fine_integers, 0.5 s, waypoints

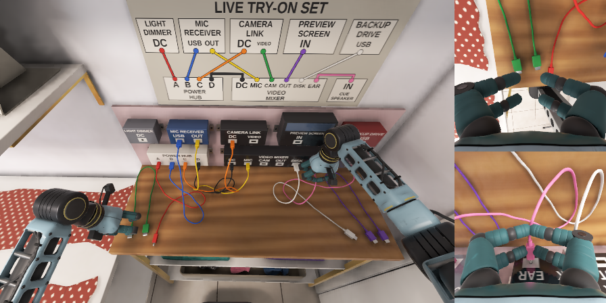R 533 -316 68, 7 -1 -100, 3 100 -1, 0, tips 19 -6 109, 19 5 108, -19 11 108, -19 -12 108. L 348 302 82, 17 -16 -97, -3 -99 16, 24, tips 19 21 110, 19 -20 109, -19 -20 109, -19 20 109. Base. Head 0 49. Camera 131 0 671, 66 0 -75, 0 -100 0
53303,-31579,6772,515,30741,-103,0,1858,-554,10896,1857,533,10818,-1857,1132,10826,-1857,-1150,10828,34790,30158,8205,29721,-254,2520,2447,1856,2056,10956,1857,-2010,10930,-1857,-2019,10911,-1857,2038,10877,0,0,0,14,8478

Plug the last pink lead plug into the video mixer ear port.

54096,-31569,6732,521,30726,-110,55,1857,444,10016,1857,-850,9655,-1857,-287,9672,-1857,296,9667,34771,30165,8210,29714,-254,2518,2439,1857,2110,10900,1857,-2006,10939,-1857,-2004,10909,-1857,2041,10867,21,-1,8,14,8476
